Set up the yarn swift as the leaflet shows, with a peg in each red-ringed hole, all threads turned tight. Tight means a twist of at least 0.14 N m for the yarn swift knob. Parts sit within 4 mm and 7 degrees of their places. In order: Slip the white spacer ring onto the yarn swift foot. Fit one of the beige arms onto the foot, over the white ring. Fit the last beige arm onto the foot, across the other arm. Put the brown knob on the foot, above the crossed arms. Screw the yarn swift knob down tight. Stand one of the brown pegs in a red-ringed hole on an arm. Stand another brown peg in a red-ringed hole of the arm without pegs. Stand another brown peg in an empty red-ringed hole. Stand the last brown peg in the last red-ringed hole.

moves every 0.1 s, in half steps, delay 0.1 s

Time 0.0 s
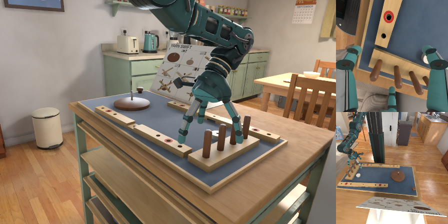C519 R527561388500600500583500556148t500416653i573542653m427542653e491478364

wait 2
R504496502t500506500i495497500m505497500
R509488507501500497500t500512500i490494500m510494500
R520478514504500495500t500511500i490494500m510494500
R527468519506500494500t500509500i491495500m509495500
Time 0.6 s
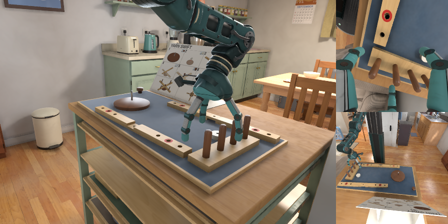C519 R529560389501600500583499556133t500425653i565537653m435537653e492477365

R541452529507498491500t500506500i491495500m509495500
R549440539510494489500t500505500i491495500m509495500
R549436547516486488500t500505500i491495500m509495500
R542442552519476489500t500507500i491495500m509495500
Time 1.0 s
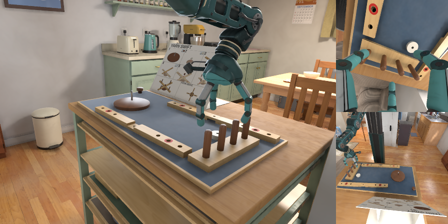C519 R537550396507599507581490558111t500433653i554531653m446531653e495471367

R528458551521466492500t500508500i490494500m510494500
R512476551522456494500t500508500i490494500m510494500
R500488551523446496500t500508500i490494500m510494500
R496492551525438495500t500508500i490494500m510494500
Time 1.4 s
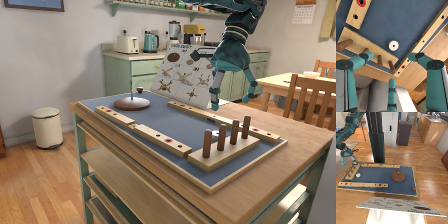C519 R542542407508597524562476574087t500443653i542525653m458525653e496467369

R495490550524434493500t500508500i495497500m505497500
R491490547523432491500t500510500i495497500m505497500
R492486545521432488500t500512500
R490486538520430486500t500504499i493496498m507496498
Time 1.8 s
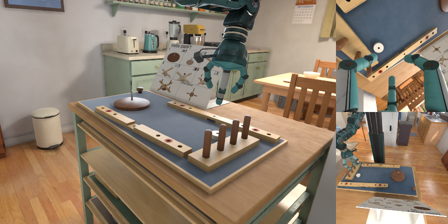C519 R540540418497591541521460589067t500455653i535520653m465520653e494468371

R489486532516428484500t500512497i482490494m518490494
R490486527512428481500t500503499i497498499m503498499
R488488519509428480500t500501501i506503502m494503502
R488490512507428480500
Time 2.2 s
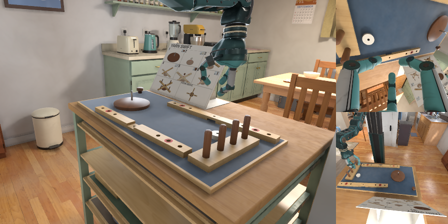C519 R538537424485588546471452582046t500464651i525514650m475514650e491473371

R489492504501430478500
R492492498497430476500
R496490493495430475500
R500490488491432473500
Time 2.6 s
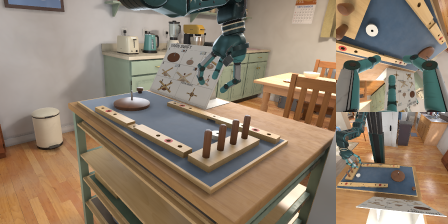C519 R536535424478590537428460556060t500461653i533519653m467519653e486479371

R505488485488434472500
R508488481484434470500
R514484480483438471500
R515484479481444472500
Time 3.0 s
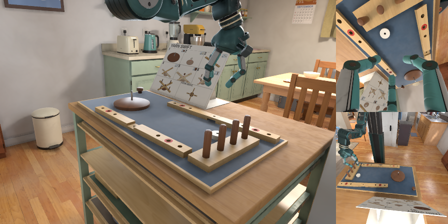C519 R537532421484597518403481518060t500461653i533519653m467519653e482484370

R517484481481454476500
R514488485483464480500
R510490489489474486500
R508494493492484491500
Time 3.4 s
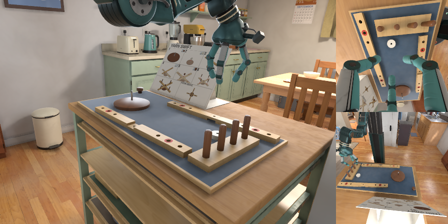C519 R541529417497600503401497488060t500461653i533519653m467519653e479487369

R504496495497492495500
hold
R500502500500500500500
hold
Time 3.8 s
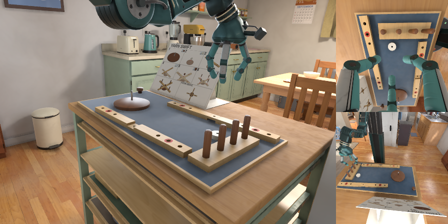C519 R542529416500600500401500483060t500461653i533519653m467519653e478488369

hold
hold
R500504500
R500514500e500516500
R499530498e500532500
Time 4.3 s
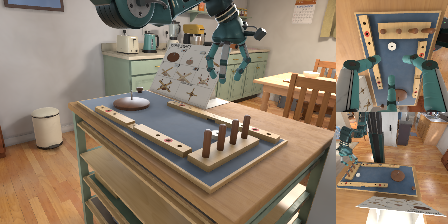C519 R542529416500600500401500483060t500461653i533519653m467519653e478488369

R500544500e500544500
R500552500e499546498
R500554500e499546498
R500546500e500544500
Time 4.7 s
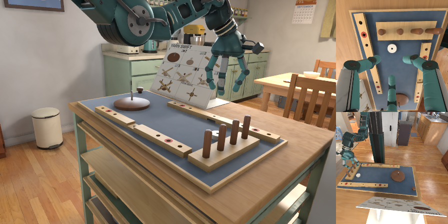C519 R542539416500600500401500483060t500461653i533519653m467519653e478496369

R500544500e500544500
R500542500e500544500
R500544500e500544500
R500542500e500544500
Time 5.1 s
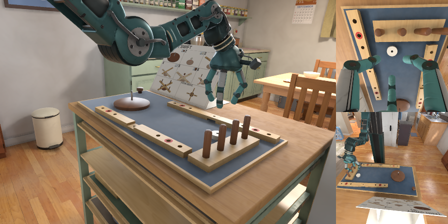C519 R542548416500600500401500483060t500461653i533519653m467519653e478505369

R500542500e500544500
R500542500e500544500
R500536500e501542502
R500522500e501532502
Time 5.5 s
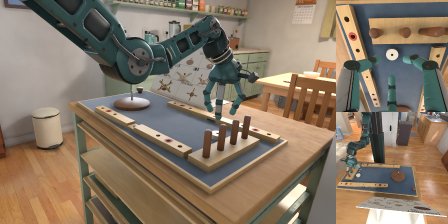C519 R542557416500600500401500483060t500461653i533519653m467519653e478514369

hold
hold
hold
hold
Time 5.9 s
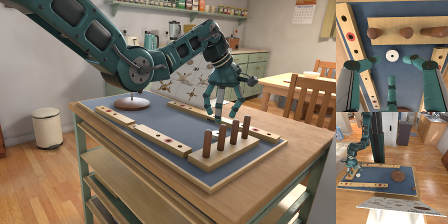C519 R542559416500600500401500483060t500461653i533519653m467519653e478518369

hold
R501516497
R502528496
R502526496
R502514499
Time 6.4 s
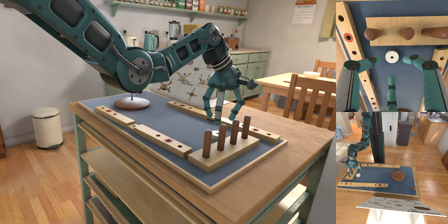C519 R542562416500600500401500483060t500461653i533519653m467519653e478518368

R498508501
R497506502
R498504501
R500504500
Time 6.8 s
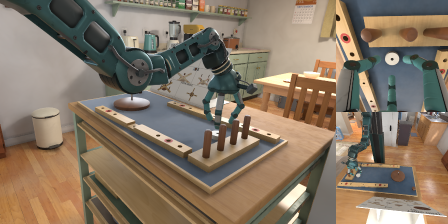C519 R542564416500600500401500483060t500461653i533519653m467519653e478519368

hold
hold
hold
R497520502
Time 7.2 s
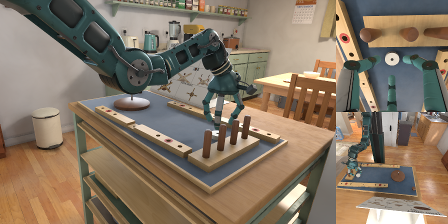C519 R542564416500600500401500483060t500461653i533519653m467519653e478519368

R497538502
R496546500
R500540500499500498500
R500532500
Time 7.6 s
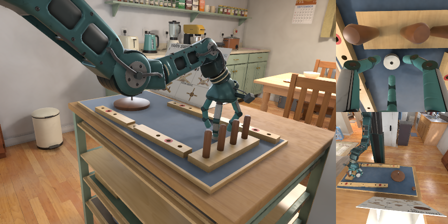C519 R541571416500600500401500483060t500461653i533519653m467519653e477520368

R500522500
hold
hold
R500502500
hold
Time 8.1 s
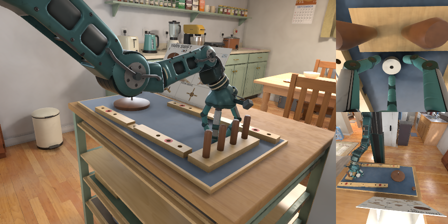C519 R541575416500600500401500483060t500461653i533519653m467519653e476520367

Rt500504500i497498500m503499500
Rt500509500i492495500m507496500
R500502500500498500500t500513500i489494500m511494500
Rt500506500i490494500m511494500
R502502499500500500500t500505500i494497500m505497500
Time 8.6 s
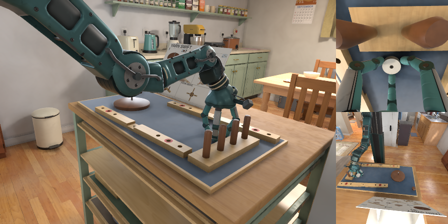C519 R541575416500600500402500482042t500472653i526515653m474515653e476520367

Rt500504499i495497498m503498499
Rt500510496i488493494m510494495
Rt500515494i482489491m517490492
Rt500514494i483490492
Rt500515494i482489492m517490492
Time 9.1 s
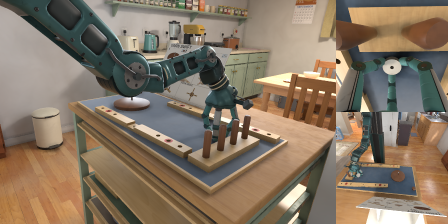C519 R541575416500600500402500483037t500474652i523514652m477513652e476520367

R498498501
R487486505500496500500i482489491
R469472514500492500500
R440468524500488500500
R416470534500484500500
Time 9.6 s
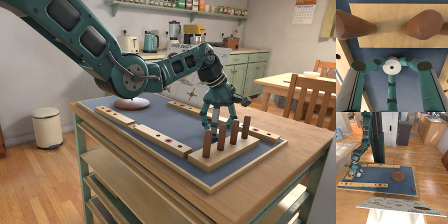C519 R539573417500600500402500480036t500474652i523513652m477513652e475522367

R401476541500480500500
R397478543500478500500
R397480543498478501500
R399482542499478503500
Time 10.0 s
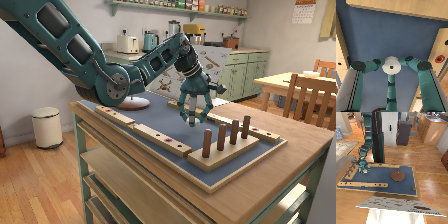C519 R520567425501600500405501467036t500474652i523513652m477513652e465527368

R397482543499478503500
R396484541501478502500
R397482543500478500500
R397484543500478500500
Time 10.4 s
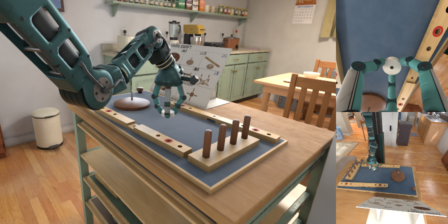C519 R499563434500600500412500453036t500474652i523513652m477513652e455530370

R397484543498478501500
R397486543499480503500i483489492m517489492
R399484542501480502500i483488492m517489492
R397486543501478502500i483488492m517489492
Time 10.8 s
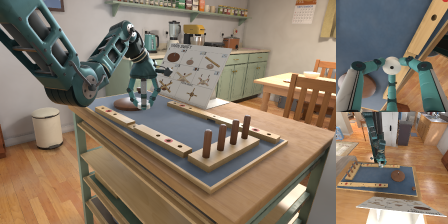C519 R477560442501600499420500440036t500474652i523513652m477513652e446529374

R397484543501478502500i483488492m516489492
R397486543500478500500i483488492m516489492
R397486543500478500500i483488492m516489492
R397486543501478502500i483488492m516489492
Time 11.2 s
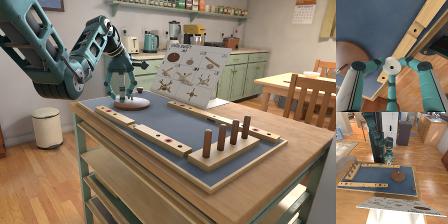C519 R456557451500600500430500428036t500474652i523513652m477513652e438527379

R397486543501478502500i483488492m516489492
R399486542501478502500i483488492m516489492
R397486543500478500500i483488492m516489492
R396486541500478500500i483488492m516489492
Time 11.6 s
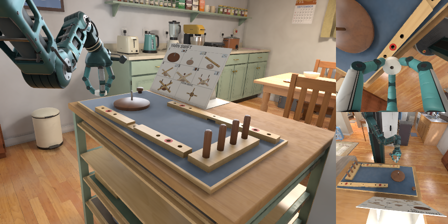C519 R435554460500600500443500418036t500474652i523513652m477513652e428522385

R396486541501480502500i483488492m516489492
R397486543501480502500i483488492m516489492
R397486543501478502500i483488492m516489492
R401488541500478500500i483488492m516489492
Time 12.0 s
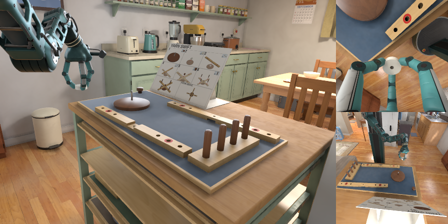C519 R413552469500600500455500410036t500474652i523513652m477513652e418513391

R416490534501482502500i484488492m516489492
R432490527501486502500i484488492m516489492
R463494515i484488492m516489492
Ri484488492m516488492
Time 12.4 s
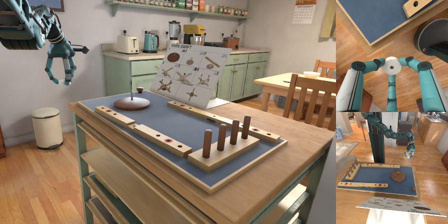C519 R395550476500600499468499405036t500474652i523513652m477513652e410501397

Ri484487492m516488492
R502500499i484487492m516488492
Ri484487492m516488492 B500500499
Ri484487492m516488492 B500500489
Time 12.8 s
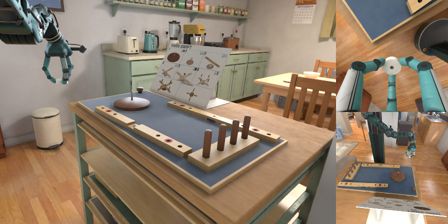C519 R394549477500600500469500405036t500474652i523513652m477513652e409499398

Ri484487492m516488492 B500500471
R504500500i484487492m516488492 B500500452
Ri484487492m516488492 B500500443
Ri484487492m516488492 B500500446
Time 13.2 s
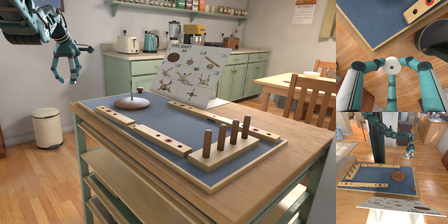C519 R405549478500600500462500407036t500474652i523513652m477513652e415499398

Ri484487492m516488492 B500500459
Ri484487492m515488492 B500500479
Rt500515493i484487492m515488492 B507500495
R494500500i484487492m515488492 B520500502
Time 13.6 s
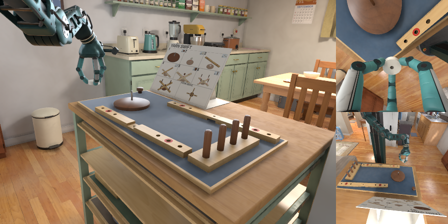C519 R426549478499600500451499413036t500474652i523513652m477513652e425499397

Ri484487492m516488492 B536500502
Rt500517493i483486491m517487491 B549500501
Ri482486491m517487491 B556500500
Ri482485490m518487490 B556500499
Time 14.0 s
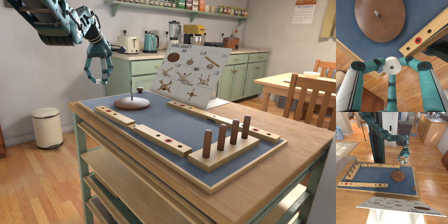C519 R435549482500600500451500413036t500474652i523513652m477513652e436499402

Ri482485490m518487490 B550500499
Ri482485491m517487491 B538500499
Ri482485490m517487491 B521500500
Ri482485490m517487491
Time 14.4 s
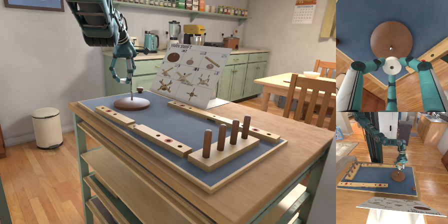C519 R457550491499600500451499413036t500474652i523513652m477513652e455499410

Ri482485490m517486491
Ri482485490m517486491
Ri482485490m517486491
Ri482485490m517486491
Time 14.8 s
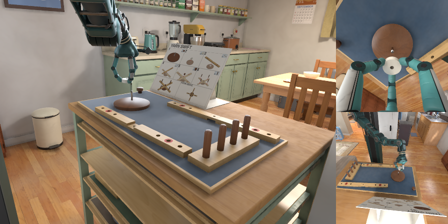C519 R457549491500600500451500413036t500474652i523513652m477513652e457499411

Ri482485490m517486491
Ri482485490m517486491
Ri482485490m517486491
Ri482485490m517486491
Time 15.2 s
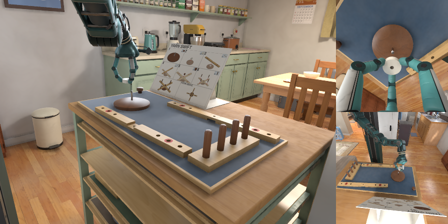C519 R458549491499600500451499413036t500474652i523513652m477513652e457499411

Ri483485490m517486491
R500502500i483485490m517486491
R497512497i483485491m517486491
R493522495500498500500i483485491m517486491
